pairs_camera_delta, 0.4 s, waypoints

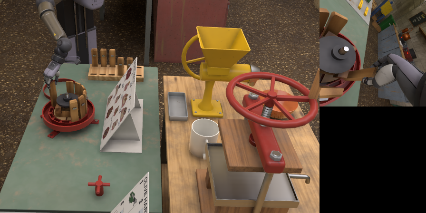R -512 -102 1798, -18 75 64, -49 50 -72, 18, tips 12 17 105, 12 60 106, 5 37 58, -8 35 51. Base. Camera 1225, 6 -79 -60

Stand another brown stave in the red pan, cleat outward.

position x=+4 y=+6 z=+1 rotation rx=+1.0 ry=-1.5 rz=+2.0 grip=-15 thumb thumb_x=+0 thumb_y=+6 thumb_z=-1 index index_x=+1 index_y=-5 index_z=-1 middle middle_x=+0 middle_y=+0 middle_z=+0 ring ring_x=+0 ring_y=+0 ring_z=+0 | base forward=+0 left=+0 turn_left=+0.0
